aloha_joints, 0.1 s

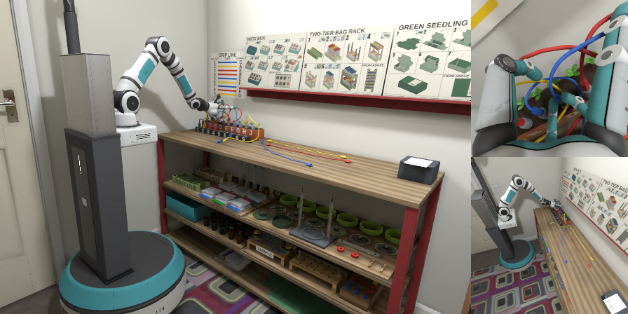R joints -13 36 105 -145 36 -28, 807 88 915, 93 -15 -33, -34 -6 -94, 49, tips 0 -32 133, 112 -36 130, 13 30 131, -13 31 131, -113 -37 129. Torso joints 563. Base. Camera -623 -1312 1173, 71 65 -27, 68 -74 2
[-0.218, 0.634, 1.836, -2.524, 0.634, -0.492, 0.31, 0.000, -0.032, 0.133, 0.112, -0.036, 0.130, 0.013, 0.030, 0.131, -0.013, 0.031, 0.131, -0.113, -0.037, 0.129, 0.563, 0.000, 0.000, 0.000]

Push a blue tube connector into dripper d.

[-0.218, 0.640, 1.840, -2.525, 0.634, -0.490, 0.33, 0.000, -0.032, 0.133, 0.113, -0.036, 0.129, -0.001, 0.034, 0.128, -0.001, 0.040, 0.130, -0.113, -0.037, 0.129, 0.562, 0.000, 0.000, 0.000]
